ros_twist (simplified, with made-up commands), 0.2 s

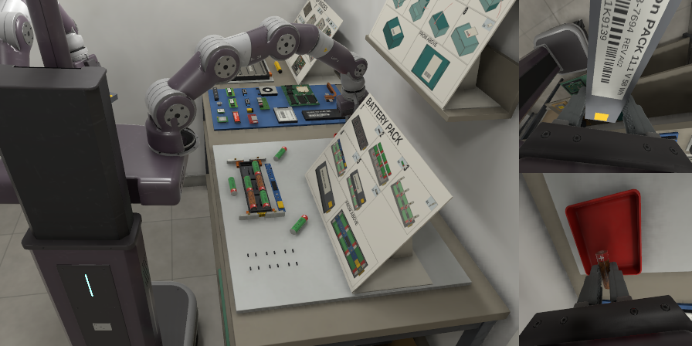R 297 -724 75, 8 -20 -98, -14 97 -21, 17. L 472 131 87, -15 -31 -94, 90 -43 0, 59. Base. Camera -861 -362 781, 79 -4 -61, -3 -100 4

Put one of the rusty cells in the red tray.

right_twist: {linear: {x: -0.008, y: -0.060, z: -0.015}, angular: {x: -0.22, y: 0.11, z: -0.02}}
right_gripper: {position: 0.012}
left_twist: {linear: {x: 0.000, y: 0.000, z: 0.000}, angular: {x: 0.00, y: 0.00, z: 0.00}}
left_gripper: {position: 0.049}
cmd_vel: {linear: {x: 0.000, y: 0.000}, angular: {z: 0.00}}
